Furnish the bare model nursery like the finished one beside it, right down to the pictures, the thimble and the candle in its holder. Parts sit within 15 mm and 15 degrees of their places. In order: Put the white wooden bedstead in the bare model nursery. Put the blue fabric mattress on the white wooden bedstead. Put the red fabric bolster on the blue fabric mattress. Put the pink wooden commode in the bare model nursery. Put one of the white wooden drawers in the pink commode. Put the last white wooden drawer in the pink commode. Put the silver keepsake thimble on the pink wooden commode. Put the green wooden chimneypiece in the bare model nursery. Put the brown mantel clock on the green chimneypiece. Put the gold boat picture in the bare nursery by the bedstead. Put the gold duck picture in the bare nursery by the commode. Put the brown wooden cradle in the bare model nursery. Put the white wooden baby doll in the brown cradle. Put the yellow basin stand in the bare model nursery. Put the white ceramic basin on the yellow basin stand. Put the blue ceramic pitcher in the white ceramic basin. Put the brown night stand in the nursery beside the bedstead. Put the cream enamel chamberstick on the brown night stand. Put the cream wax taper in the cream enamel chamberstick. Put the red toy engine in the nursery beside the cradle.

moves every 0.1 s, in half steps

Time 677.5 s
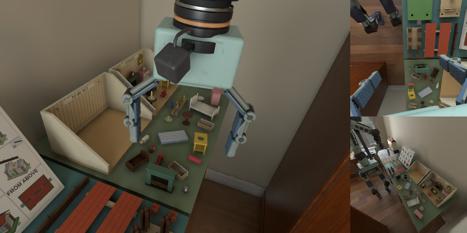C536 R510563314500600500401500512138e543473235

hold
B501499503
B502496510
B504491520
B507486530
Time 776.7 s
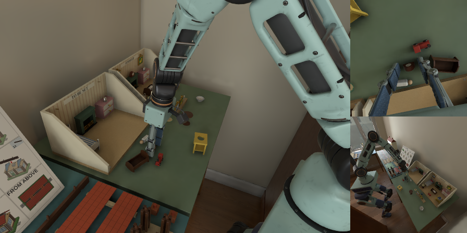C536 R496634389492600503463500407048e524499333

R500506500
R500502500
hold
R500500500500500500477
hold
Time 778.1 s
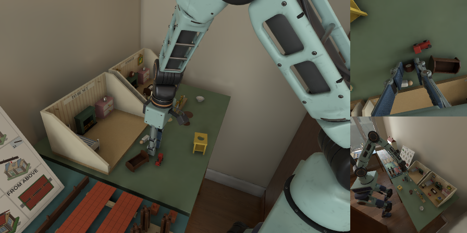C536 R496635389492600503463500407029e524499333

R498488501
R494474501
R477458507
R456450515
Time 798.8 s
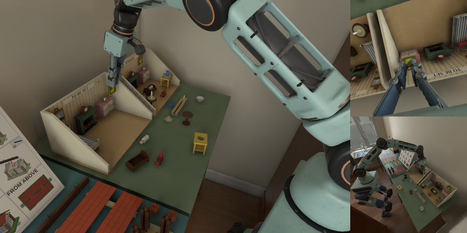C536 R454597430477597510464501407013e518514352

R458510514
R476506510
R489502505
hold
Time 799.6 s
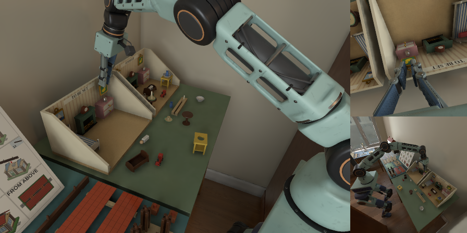C536 R447599433475596510464501407013e517521356

R487502506
R485504505
R488506504
R495506503
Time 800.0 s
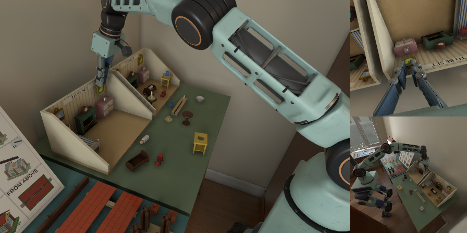C536 R444600434475596511464501407013e516523358

hold
hold
hold
R500500500500498500510
R500500500500498500507
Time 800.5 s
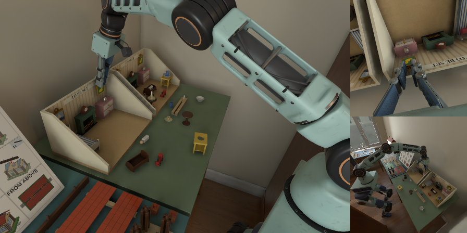C536 R444600434474596511465501406014e516524358

R500500500500500500500
R500500500
R500498500
R503486501e497498495
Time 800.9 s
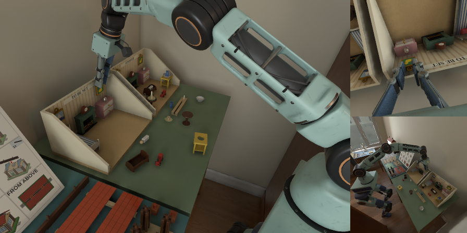C536 R444600434474596511465501406020e516523358

R505470497
R511456486502496499500
R521452474503488496500
R534464447503478492500
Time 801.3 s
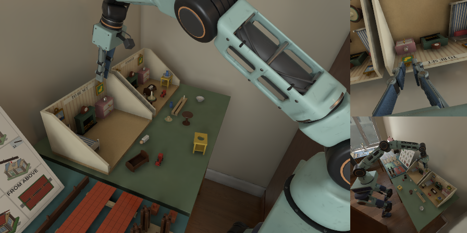C536 R446591431475596511468502405020e517517354

R551486423505466488500
R559506404506454486500
R565522396505448484500e529438428
R566540395504442480500e528448435
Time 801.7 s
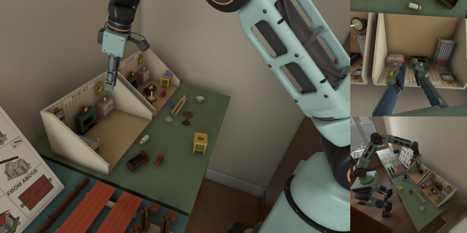C536 R457591415480598508495508400020e523501338

R565546398504440480532e528458448
R565554401502438481500
R561560403500438482500
R557564409498442483500
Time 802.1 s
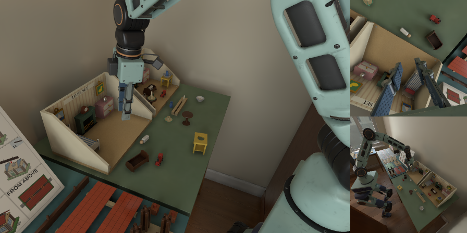C536 R471602393490599505540508409035e530493329

R555568412499448485500
R546566430499460489500
R534560447496470493500e491506491
R521548470497482495500
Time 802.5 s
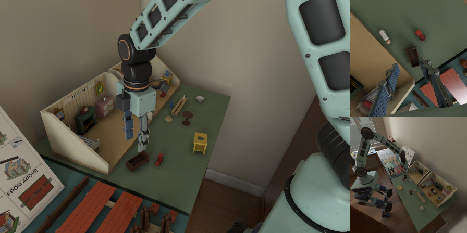C536 R482616376497600502570503429052e531491325

R509532487498492496500
R502514495
hold
R500500500500500500500
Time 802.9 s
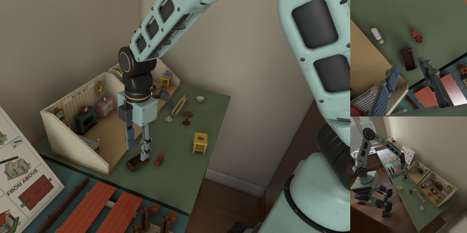C536 R484622372500600501574501433052e529493325

hold
hold
R500506500
R500516500
R500530500
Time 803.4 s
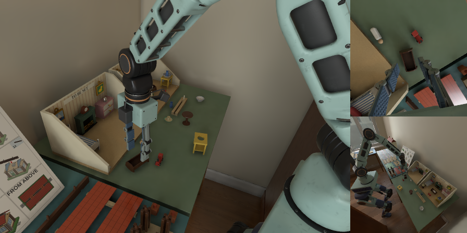C536 R484624372500600501574501433052e528494326

R500538500
R500538500
R500532500
R500524500
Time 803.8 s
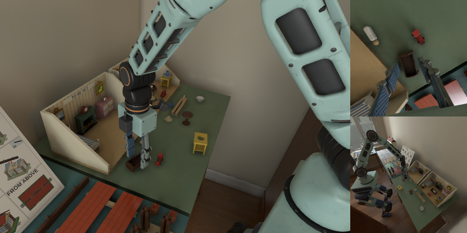C536 R484632373500600501574501433052e525497328

R500514500
R500506500
hold
hold
R500500500500500500477
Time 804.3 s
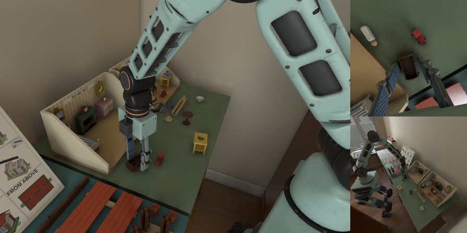C536 R484634373500600501574501433052e524498329

hold
hold
hold
hold
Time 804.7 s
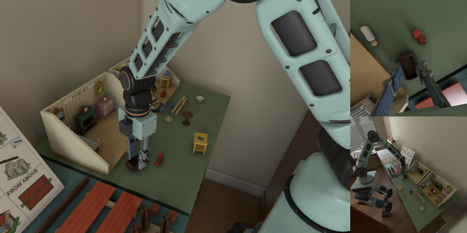C536 R484634373500600501574501433033e524498329

hold
R500500500500500500495
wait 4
R500488500500502500500
R496476502500510500500
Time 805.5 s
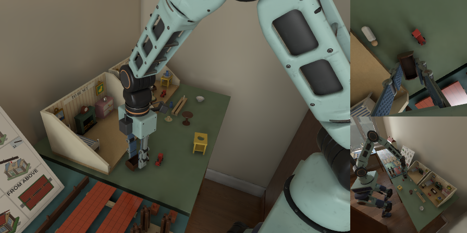C536 R484632373500600501573501432033e524498329

R491466509500528500500
R484464517500546500500
R479466526500558500500e488508481
R477472529500564500500e480516483
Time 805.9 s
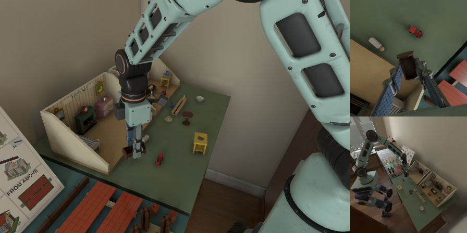C536 R480624377500600501544501410033e524497325

R474476529500568500500
R475480530500570500500
R477484529500568500500
R477486529500568500500
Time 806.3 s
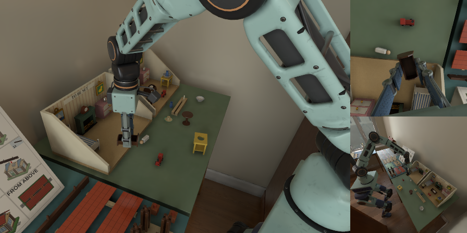C536 R475620383500600500493500400033e520502324

R476488528501568502500e476528496
R476490528501568502500e476530496
R476492528500568500500e476530501
R477492529500568500500e478530504
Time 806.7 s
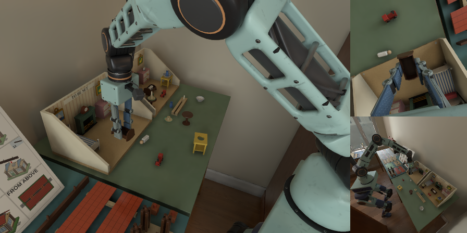C536 R470618389500600500445500417033e514508324

R477492529500568500500e479532506
R476494528501568502500
R475496530501568502500
R476498532500570500500
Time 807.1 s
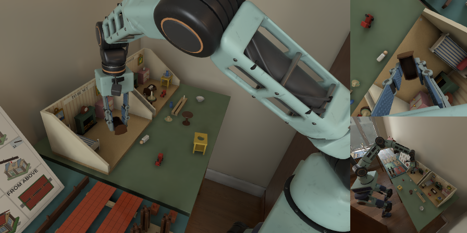C536 R464616396500600500411500455033e510515326

R473500531500570500500
R473504531500568500500
R474508533501566502500e480546523
R472514534501566502500
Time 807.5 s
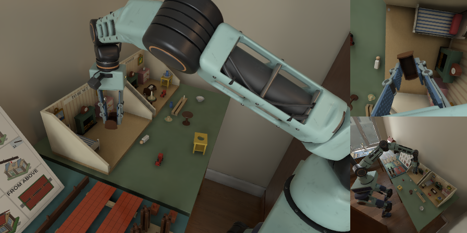C536 R458617403500600500400500505033e506525331

R476522528500558500500
R483526520500546500500
R490524512501530502500
R494518505501516502500
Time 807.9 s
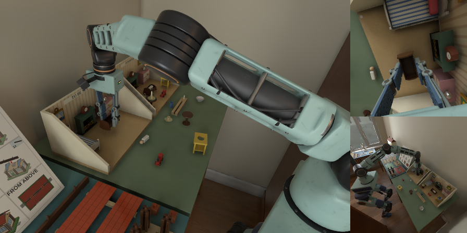C536 R455622407500600500406500533033e503533336

R498510501
hold
hold
hold
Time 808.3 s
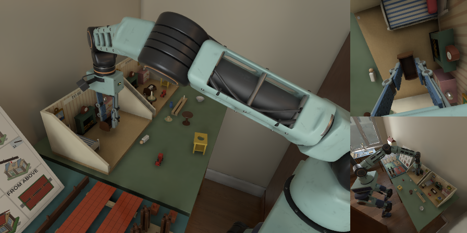C536 R455623407500600500406500535033e503533336

R500504500
R500510500
R501518502502502499500
R501524502
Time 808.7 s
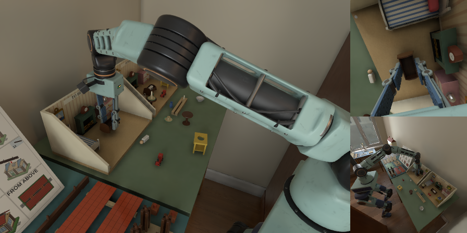C536 R455626407500600501407500536033e503534336

R500524500
R500520500
R500514500
R500508500500500500511
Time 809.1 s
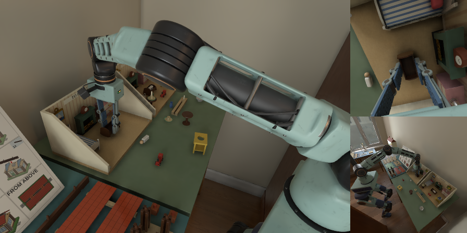C536 R455630407500600501407500536033e502536336

R500504500
hold
hold
hold
hold
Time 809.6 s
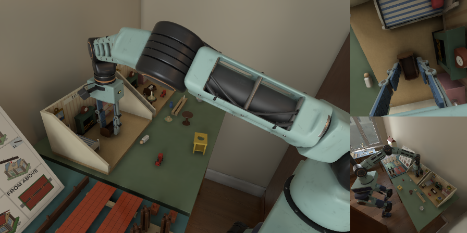C536 R455630407500600501407500536044e502537336

R500486500
R500474500
R502464499
R508458498e504480487
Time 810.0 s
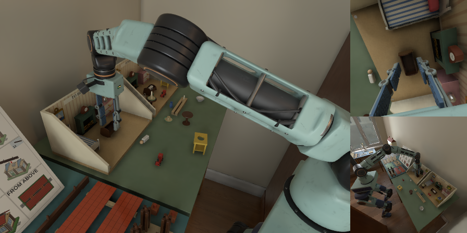C536 R455624407500600501407500536044e503534336

R527456491
R546456484500500500482
R571454480500506500500
R587458481500512500500
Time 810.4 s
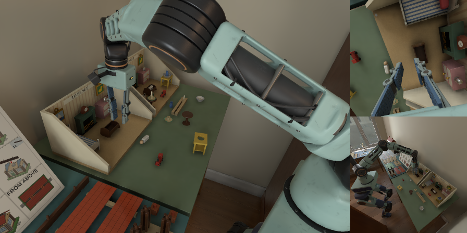C536 R467615403499600501408499539026e506523329

R594476487499516498500
R589500491499516498500e515468477
R573526495499514498500e506488486
R549540496499510498500e499502498
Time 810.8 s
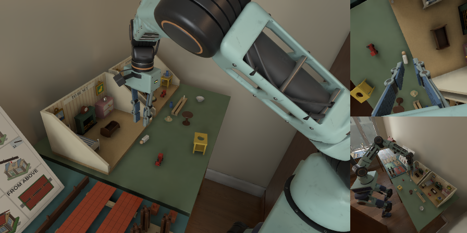C536 R485616401499600501413499549026e510514323

R529538499499506498500e495510503
R512528501
R503514501
R500504500
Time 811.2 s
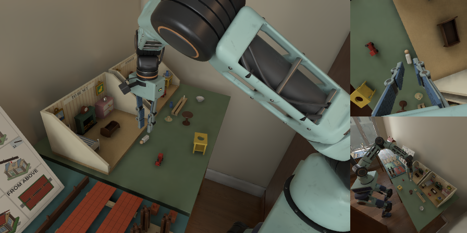C536 R487621402500600500414500550026e509516324

hold
hold
R500506500500502500496
R500516500
R499530498500500500500
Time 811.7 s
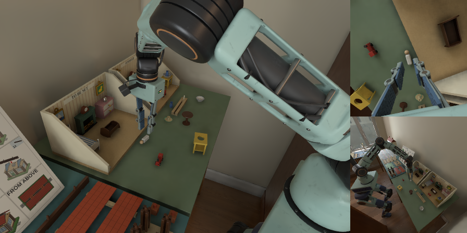C536 R487623401500600500414500551026e509517324

R497540499
R498538501
R500532500
R500524500
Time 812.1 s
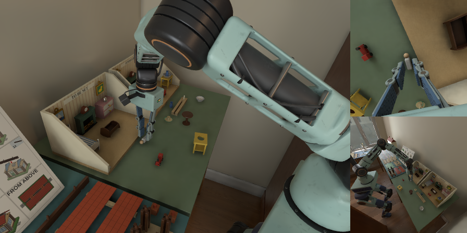C536 R487632401500600500414500551022e507521326

R500514500
R500506500
hold
hold
R500500500500500500487
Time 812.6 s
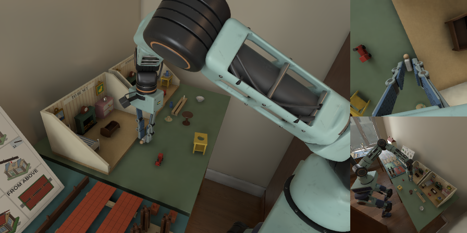C536 R487633401500600500414500551022e506521326

hold
hold
hold
hold
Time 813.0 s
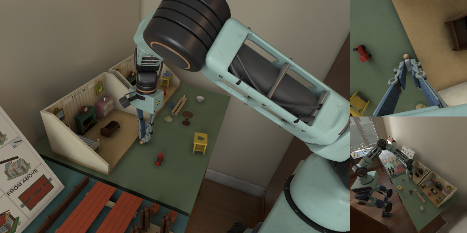C536 R487633401500600500414500551013e506521326

hold
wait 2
R500486500
R496472502500498500500
R478452504500496500500e504490494
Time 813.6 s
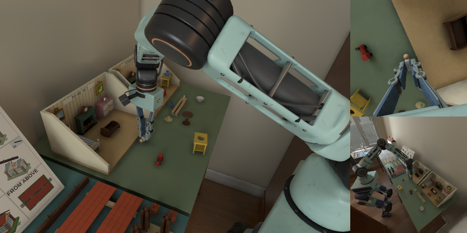C536 R487630401500600500414500550013e507520326

R455438509500492500500e503494496
R433436513499490498500e498504510
R418444519500488500500e495516525
R408462521500488500500e491528536
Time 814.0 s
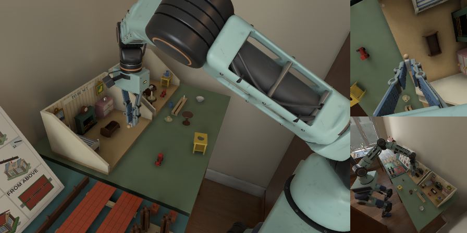C536 R473616404501600500410500544013e507521327

R410482520499488503500e487540542
R426506517499490503500e488542539
R448526512501494502500
R470532508501496502500
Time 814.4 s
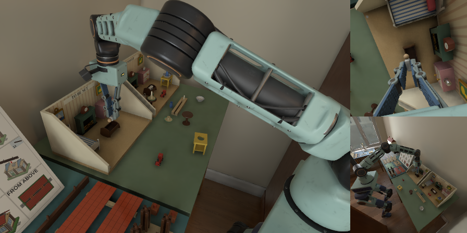C536 R458616408501600500407501538013e504530336

R487526502
R498514501
hold
hold
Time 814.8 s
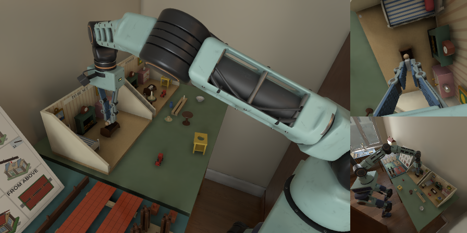C536 R456620408500600500407500536013e504532337

hold
R500504500
R500510500
R500518500501500502500
R500524500
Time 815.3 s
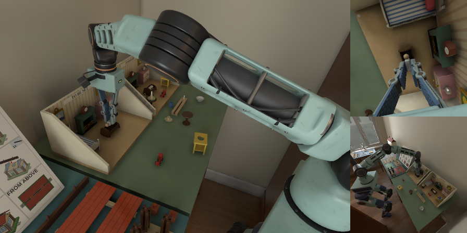C536 R456622408500600501407500536013e503533337

R500522500
R500520500
R500514500
R500510500500500500511
